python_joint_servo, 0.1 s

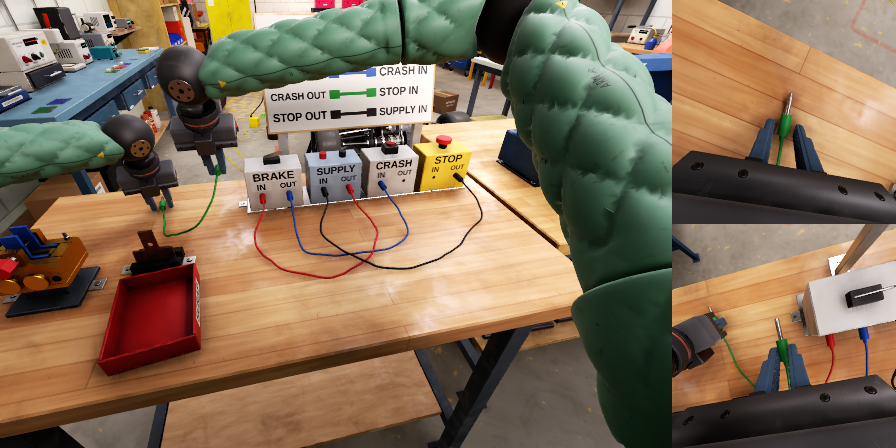R joints 115 23 -108 100 -89 75 -99, 817 28 140, 34 -3 -94, -9 -100 0, 13. L joints 100 39 -103 94 -102 73 -116, 916 184 17, 34 3 -94, 10 -99 0, 27. Torso joints 587. Camera 149 -25 441, 77 -25 -59, -31 -95 0
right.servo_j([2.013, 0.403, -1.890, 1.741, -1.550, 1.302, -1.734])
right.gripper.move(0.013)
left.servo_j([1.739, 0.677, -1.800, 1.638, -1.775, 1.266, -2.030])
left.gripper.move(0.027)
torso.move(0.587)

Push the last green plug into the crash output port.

right.gripper.move(0.000)
left.servo_j([1.739, 0.677, -1.800, 1.638, -1.774, 1.266, -2.031])
left.gripper.move(0.000)
